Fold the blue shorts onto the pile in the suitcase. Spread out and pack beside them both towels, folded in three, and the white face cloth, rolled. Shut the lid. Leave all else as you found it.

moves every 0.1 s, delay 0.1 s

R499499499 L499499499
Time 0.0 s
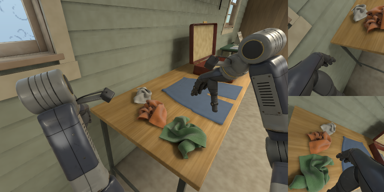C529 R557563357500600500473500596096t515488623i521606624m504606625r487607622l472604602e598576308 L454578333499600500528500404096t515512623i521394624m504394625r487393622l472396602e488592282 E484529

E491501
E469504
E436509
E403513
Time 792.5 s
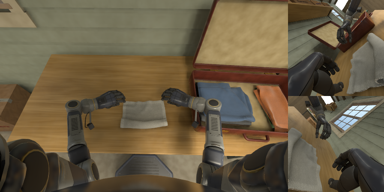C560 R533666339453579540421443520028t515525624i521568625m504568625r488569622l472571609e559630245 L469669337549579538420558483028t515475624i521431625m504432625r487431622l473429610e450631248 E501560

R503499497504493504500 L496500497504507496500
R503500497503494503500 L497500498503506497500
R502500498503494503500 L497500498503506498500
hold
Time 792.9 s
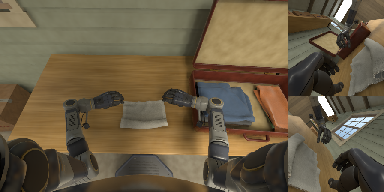C560 R534666338444573538423437507028t515525624i521568625m504568625r488569622l472571609e565630249 L467669336558573536422563496028t515475624i521431625m504432625r487431622l473429610e448630254 E501560

L499500499500501499500
hold
L500499499
hold
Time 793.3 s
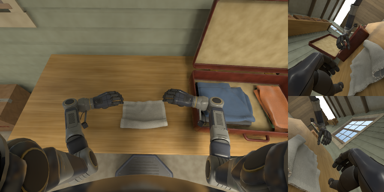C560 R535666338441572538424435504028t515525624i521568625m504568625r488569622l472571609e567629250 L467669336560572535423564499028t515475624i521431625m504432625r487431622l473429610e447630256 E501560

R500499500499502499500 L502500500499498501500
R499499500498504498500 L502500501498496502500
R498499500497505498500 L503499501498495503500
R497500501497505498500 L503499501497495503500
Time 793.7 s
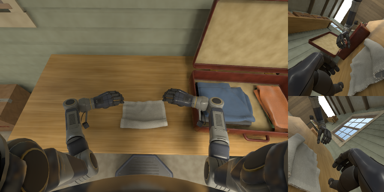C560 R534666339445574538423437510028t515525624i521568625m504568625r488569622l472571609e565630248 L467669337556574536422562494028t515475624i521431625m504432625r487431622l473429610e448630254 E501560

R497500502497506497500 L503500501497494503500
R497500502497506496500 L504499502497493503500
R498499502496507496500 L504499502496493503500
R497499501496508497500 L504499502496492503500
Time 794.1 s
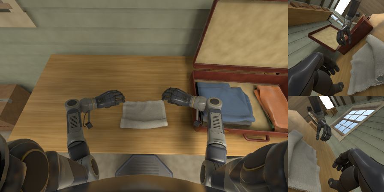C560 R534667340451578539421442519028t515525624i521568625m504568625r488569622l472571609e562630246 L469669338550578537420558484028t515475624i521431625m504432625r487431622l473429610e449631250 E501560

R497500502496508497500 L505500502496492504500
R496501502496508496500 L505500502496492504500
R496501502495509495500 L505500502496491504500
R496501503495510495500 L505500503496490505500
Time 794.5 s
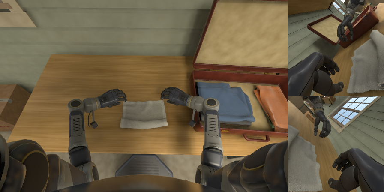C560 R532667341462584539421449535028t515525624i521568625m504568625r488569622l472571609e556631242 L471670339539584537420551469028t515475624i521431625m504432625r487431622l473429610e450631244 E501560

R495502503495510495500 L506501503495490505500
R495502502495510495500 L506501502495490505500
R495502502494510495500 L506501503495490505500
R495502503494510495500 L506501503494490505500
